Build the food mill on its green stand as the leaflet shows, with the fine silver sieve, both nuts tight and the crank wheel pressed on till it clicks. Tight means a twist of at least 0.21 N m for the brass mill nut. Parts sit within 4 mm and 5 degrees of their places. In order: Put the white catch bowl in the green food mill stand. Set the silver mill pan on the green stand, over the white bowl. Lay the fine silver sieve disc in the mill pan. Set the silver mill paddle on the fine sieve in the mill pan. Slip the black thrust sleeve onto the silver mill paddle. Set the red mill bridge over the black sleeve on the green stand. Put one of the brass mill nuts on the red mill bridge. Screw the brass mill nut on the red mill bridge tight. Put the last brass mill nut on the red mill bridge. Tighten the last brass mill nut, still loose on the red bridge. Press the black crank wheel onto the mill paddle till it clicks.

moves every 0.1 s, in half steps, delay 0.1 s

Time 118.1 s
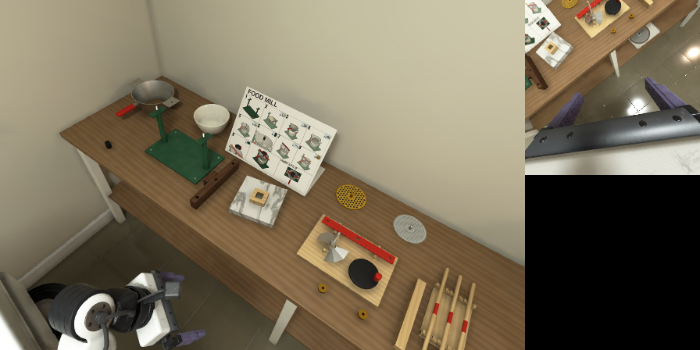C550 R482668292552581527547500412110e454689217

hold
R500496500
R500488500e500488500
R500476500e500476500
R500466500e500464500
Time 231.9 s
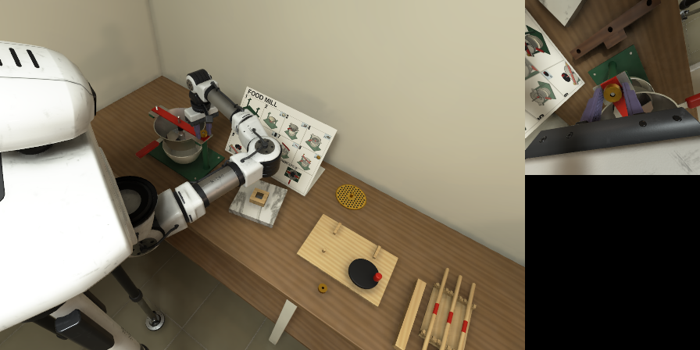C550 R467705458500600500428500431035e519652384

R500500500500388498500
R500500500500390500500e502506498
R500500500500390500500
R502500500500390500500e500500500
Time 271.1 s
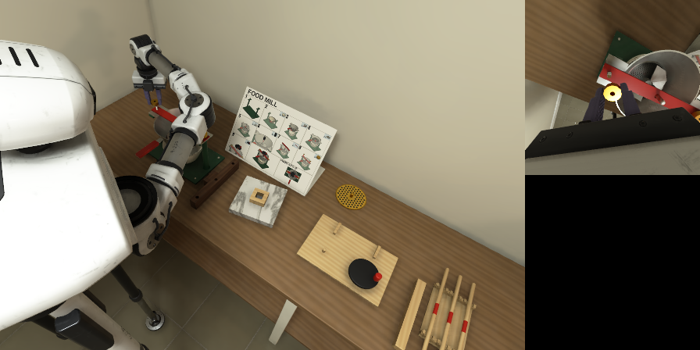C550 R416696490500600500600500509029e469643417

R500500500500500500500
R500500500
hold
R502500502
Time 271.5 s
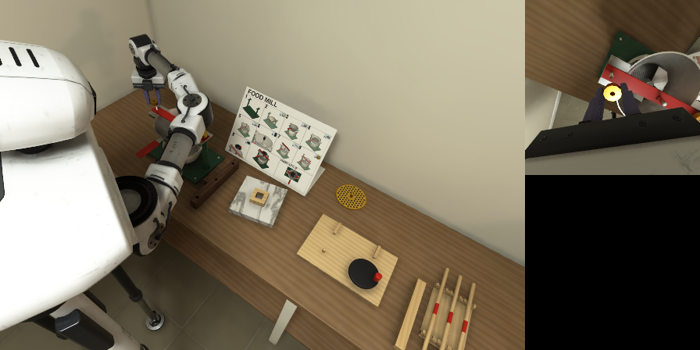C550 R416697490500600500600500509029e469643417

R501502512
R500508520
R498516520
R501518514
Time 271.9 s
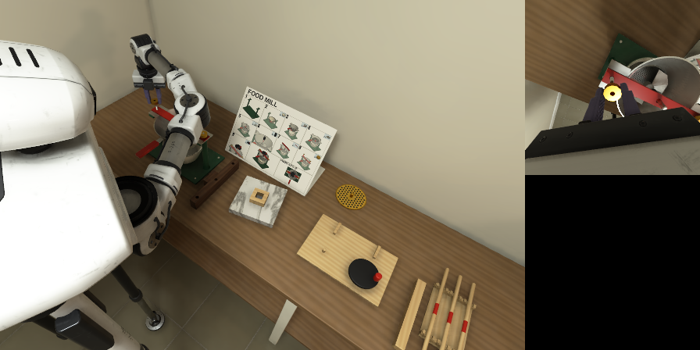C550 R416698493500600500600500509029e466645418

R501512506
R500504502
hold
hold
hold
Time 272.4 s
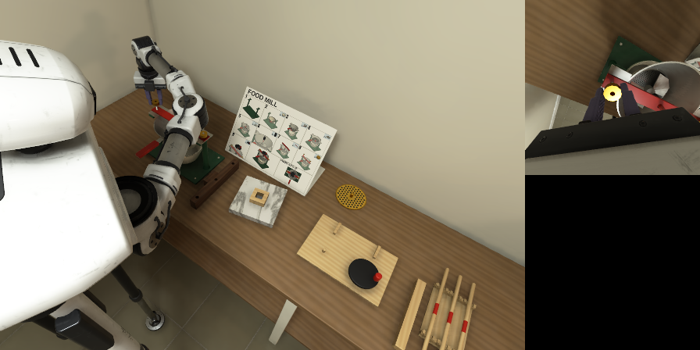C550 R416700494500600500600500509029e466646419

hold
hold
R498500498
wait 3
R500502500
R500504500
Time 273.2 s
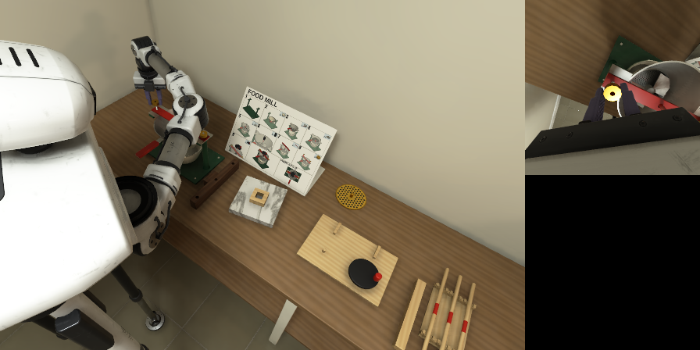C550 R416700494500600500600500509029e466646419

R500508500
R500510500
R500510500
R500508502
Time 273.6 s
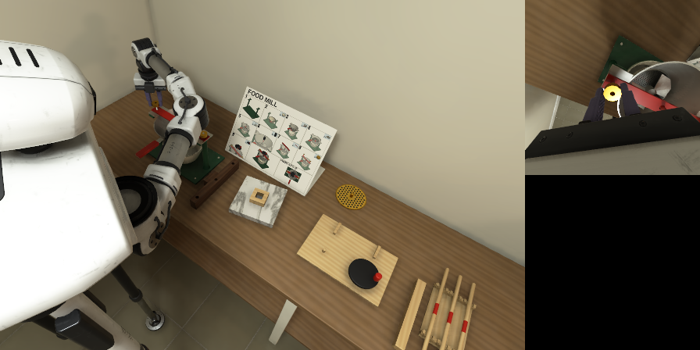C550 R416702494500600500600500509029e466647419

R500508502
R500510500
R500510500
R500508500
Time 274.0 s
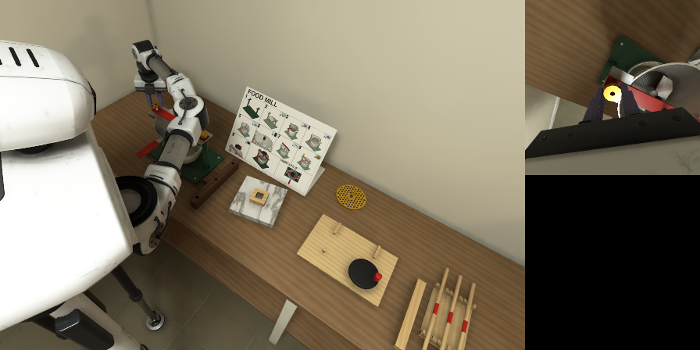C550 R416704494500600500600500509029e466648419

R500506500
R500502500
hold
hold
R500502500500546500500e500490498
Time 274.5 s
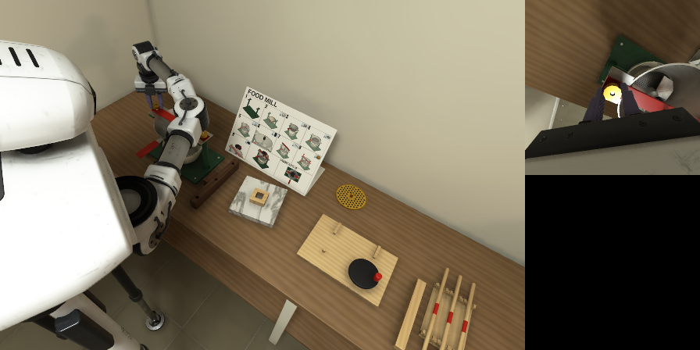C550 R416704494500600500600500509029e466648419

R500502500500590500500
R500502500500614500500
R500502500500616500500e498494502
R500502500500616500500
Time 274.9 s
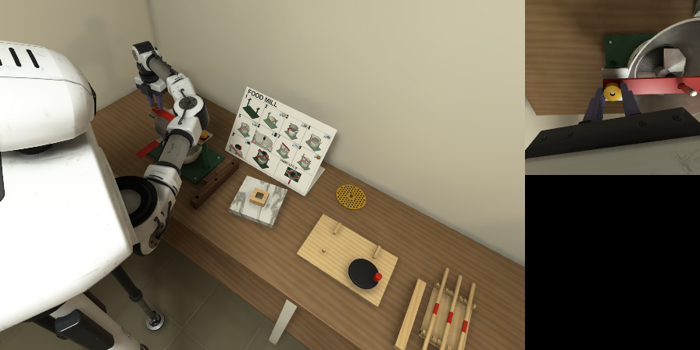C550 R416704494500600500587500450029e466647419

R500502500500616500500e498490500
R500502500498616500500
R498502500498616500500e496492498
R498502500500616500500
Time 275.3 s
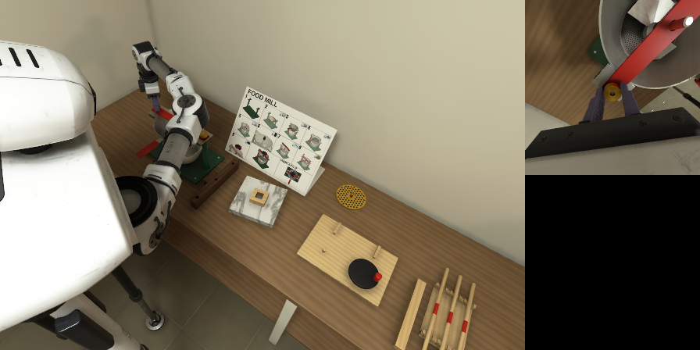C550 R416704494500600500512500401029e466645418

R498502500500616500500
R498502502500616502500e498494500
R498502502500614502500
R498502502500614500500e494488499
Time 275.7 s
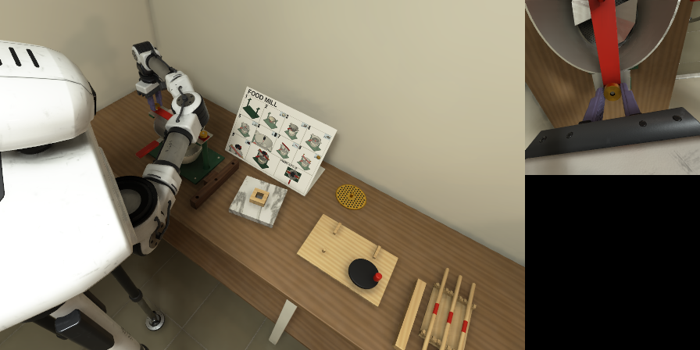C550 R416704494500600500444500417029e466644418

R500502502500616500500
R500502502500616502500e498492500
R500502502500616502500
R500502502500616502500e496490502
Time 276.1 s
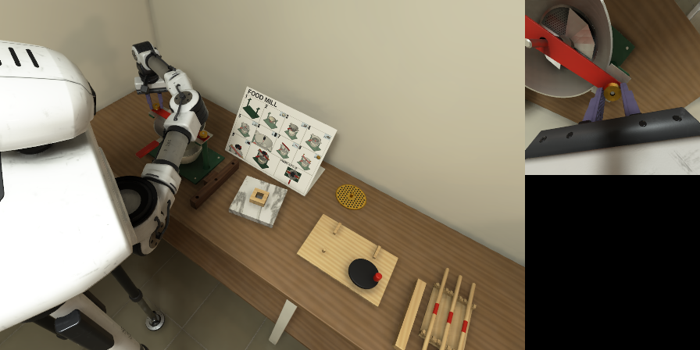C550 R416704494500600500401500484029e465643418

R500502502500616502500
R500502502500616502500e498490500
R500502502500616500500
R500502502500616500500e496488498
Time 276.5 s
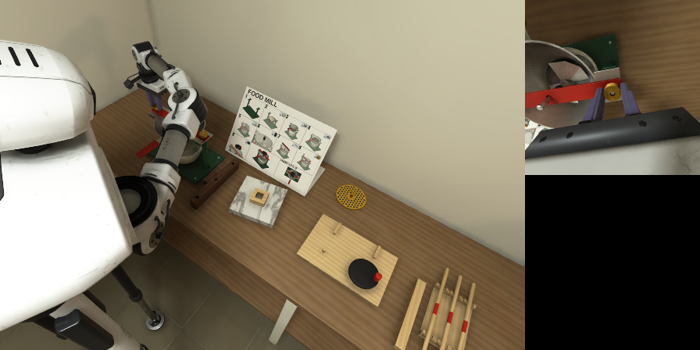C550 R416704494500600499421500562029e464641418

R500502502500616500500
R500502502500616500500e496488498
R500502502500616500500
R500502502500616500500e494486497
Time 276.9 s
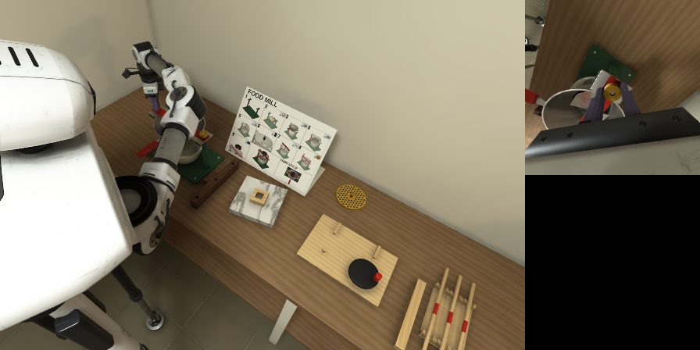C550 R416705494500600500502500600029e463638418

R500504500500608500514
R500504500500570500506
R500502500500528500500
hold
